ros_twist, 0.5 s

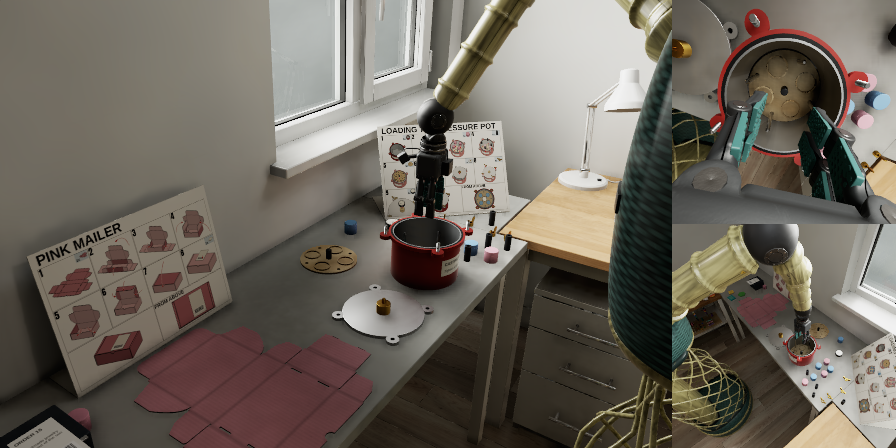R 602 -496 198, 0 0 -100, -5 -100 0, 48. Base. Camera 236 839 810, 38 -81 -44, -91 -42 0

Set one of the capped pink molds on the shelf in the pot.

twist: {linear: {x: 0.000, y: -0.001, z: 0.000}, angular: {x: 0.00, y: 0.00, z: 0.00}}
gripper: {position: 0.048}
cmd_vel: {linear: {x: 0.000, y: 0.000}, angular: {z: 0.074}}
